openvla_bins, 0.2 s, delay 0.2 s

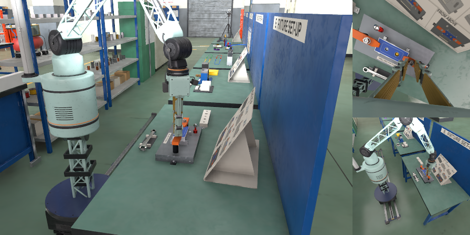R 6 51 1218, 0 94 35, 15 34 -93, 25. Base. Camera 586, 0 -94 -35

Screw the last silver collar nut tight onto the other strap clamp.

128 128 127 128 70 106 36 128 128 128
